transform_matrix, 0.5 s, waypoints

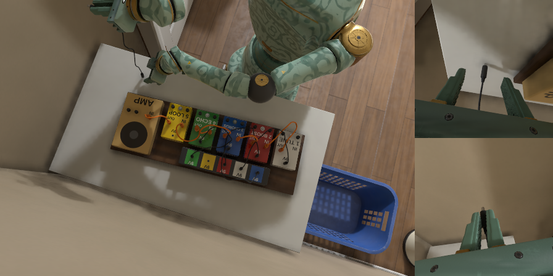R 643 -251 1252, 52 -77 -38, -83 -55 -1, 10. L 608 -199 862, 33 -47 -82, 84 54 3, 58. Base. Camera 739 277 1944, -12 -13 -98, -75 66 0
right matrix: 0.204 -0.832 0.515 0.643 -0.318 -0.554 -0.769 -0.251 0.926 -0.007 -0.378 1.252; gripper: 0.010
left matrix: -0.426 0.841 0.333 0.608 0.701 0.540 -0.466 -0.199 -0.572 0.034 -0.820 0.862; gripper: 0.058
base: 0.000 0.000 0.000

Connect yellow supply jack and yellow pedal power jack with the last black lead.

right matrix: 0.204 -0.832 0.516 0.643 -0.318 -0.555 -0.769 -0.251 0.926 -0.007 -0.378 1.252; gripper: 0.000
left matrix: -0.413 0.840 0.351 0.622 0.692 0.540 -0.479 -0.217 -0.592 0.045 -0.805 0.842
